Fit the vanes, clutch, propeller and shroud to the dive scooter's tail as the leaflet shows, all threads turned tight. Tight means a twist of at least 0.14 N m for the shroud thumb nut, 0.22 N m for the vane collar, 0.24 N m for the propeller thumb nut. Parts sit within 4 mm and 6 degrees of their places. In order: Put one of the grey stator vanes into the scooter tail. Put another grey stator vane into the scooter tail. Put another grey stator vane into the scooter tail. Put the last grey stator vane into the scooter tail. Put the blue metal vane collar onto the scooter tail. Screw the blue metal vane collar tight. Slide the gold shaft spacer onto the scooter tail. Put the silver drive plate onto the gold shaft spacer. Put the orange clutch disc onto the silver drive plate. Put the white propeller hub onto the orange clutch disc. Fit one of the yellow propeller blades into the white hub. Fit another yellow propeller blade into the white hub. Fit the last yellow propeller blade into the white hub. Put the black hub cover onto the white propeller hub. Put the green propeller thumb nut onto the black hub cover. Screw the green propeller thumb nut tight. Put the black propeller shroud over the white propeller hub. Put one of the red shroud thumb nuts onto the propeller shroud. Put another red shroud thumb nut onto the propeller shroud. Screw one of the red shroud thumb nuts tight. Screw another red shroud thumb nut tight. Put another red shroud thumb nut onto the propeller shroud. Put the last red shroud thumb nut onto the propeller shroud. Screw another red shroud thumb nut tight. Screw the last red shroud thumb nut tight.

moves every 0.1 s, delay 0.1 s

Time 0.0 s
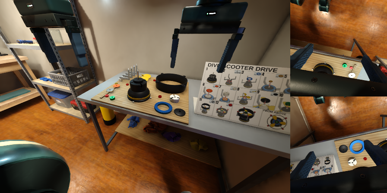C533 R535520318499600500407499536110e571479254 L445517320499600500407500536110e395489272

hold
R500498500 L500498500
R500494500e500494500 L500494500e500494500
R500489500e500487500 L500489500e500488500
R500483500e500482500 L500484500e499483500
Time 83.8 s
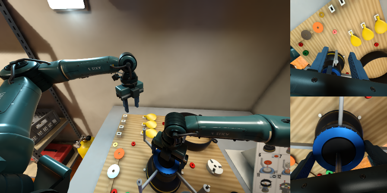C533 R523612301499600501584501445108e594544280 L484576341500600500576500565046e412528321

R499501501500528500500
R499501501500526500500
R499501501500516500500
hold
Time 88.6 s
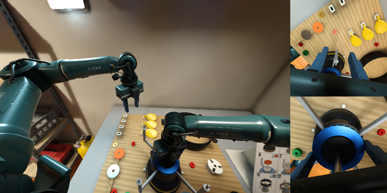C533 R523612301500600500595501530108e593544280 L484576341500600500576500565046e412528321

hold
hold
R499501502501513500500
R499501502501524500500
R499501502501528500500
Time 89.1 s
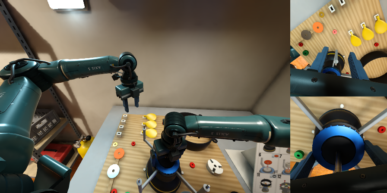C533 R523612301499600500598501521108e593545280 L484575341500600500576500565046e412528321

R499501502501527500500
R499501502501517500500
hold
hold
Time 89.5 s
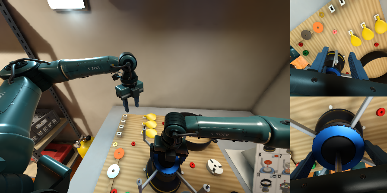C533 R522612301499600500599501487108e594545280 L484575341500600500576500565046e412528321

R499501502501513499500
R499501502501525499500
R500501502500528500500
R500501502500527500500
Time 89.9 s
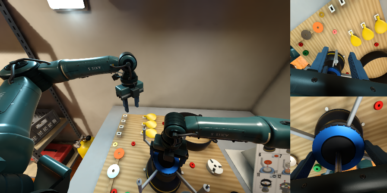C533 R522612301499600500595501469108e593546280 L484575341500600500576500565046e412528321

R500501502500517499500
hold
hold
R500501502500513499500
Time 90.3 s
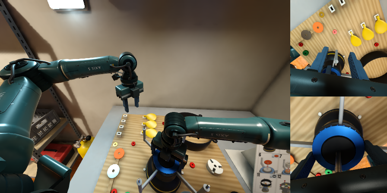C533 R522612301499600500584501446108e594547279 L484575341500600500576500565046e412528321

R500501502500526500500
R500501502500530500500
R500501502500528500500
R500501502500517500500
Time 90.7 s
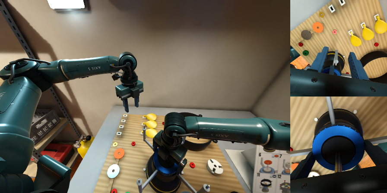C533 R522612301499600500565501424108e594547279 L484576341500600500576500565046e412528321

hold
R500501501500502499500
hold
hold
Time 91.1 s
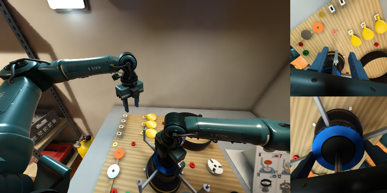C533 R522612301500600501553501415108e594548279 L484575341500600500576500565046e412528321

R500501501500512500500
R500501501500524500500e500500500
R500501501500528500500
R500501501500527500500
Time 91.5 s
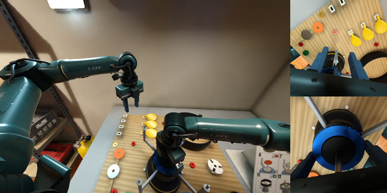C533 R522612301500600501537501407108e594548279 L484576341500600500576500565046e412528321

R500501501500517500500
hold
hold
R500499501500499500510
